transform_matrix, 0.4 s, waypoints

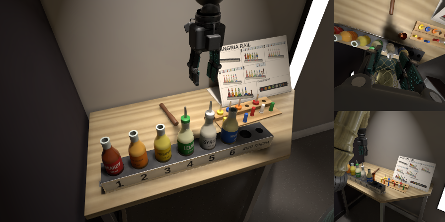R 605 -93 338, 2 1 -100, -29 -96 -2, 46. Camera 208 276 623, 68 -40 -61, -55 -84 -6
matrix: 0.957 -0.290 0.018 0.605 -0.290 -0.957 0.012 -0.093 0.014 -0.017 -1.000 0.338; gripper: 0.046

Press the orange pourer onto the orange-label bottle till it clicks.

matrix: 0.954 -0.300 0.024 0.624 -0.300 -0.954 0.010 -0.178 0.020 -0.017 -1.000 0.290; gripper: 0.038
